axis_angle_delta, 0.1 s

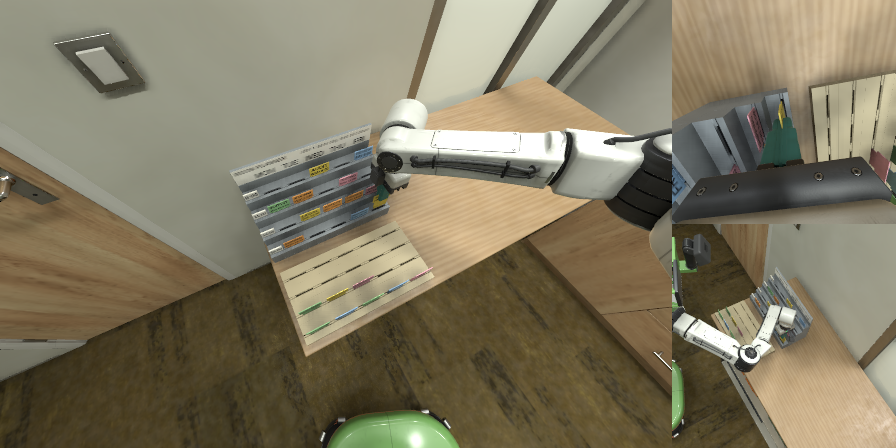R 862 32 82, 0 0 -100, -93 -37 0, 1. Base. Head -4 62. Camera 506 190 596, 47 -4 -88, -8 -100 0

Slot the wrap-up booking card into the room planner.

position: -0.1 0.0 -2.0; rotation: 0.20 -0.97 0.14 0.1; gripper: 0.0
base: 0.0 0.0 0.0
head: -0.1 0.0
